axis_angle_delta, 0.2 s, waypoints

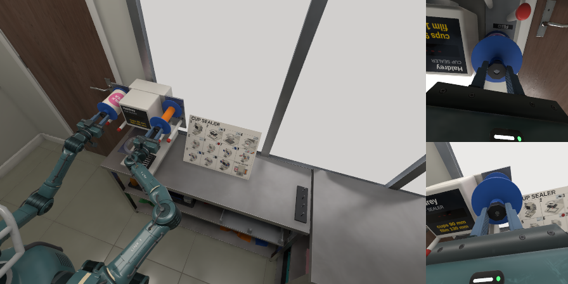R 727 -153 315, 99 -11 0, -11 -99 1, 34. L 759 156 313, 99 -10 0, 10 98 16, 35. Base. Camera 88 -557 1077, 63 12 -76, 22 -98 3

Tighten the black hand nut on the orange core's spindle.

right position: 0.0 0.0 0.0; rotation: 0.99 -0.11 0.00 24.8; gripper: 0.0
left position: 0.0 0.0 0.1; rotation: 1.00 -0.10 0.02 25.1; gripper: 0.0
base: 0.0 0.0 0.0
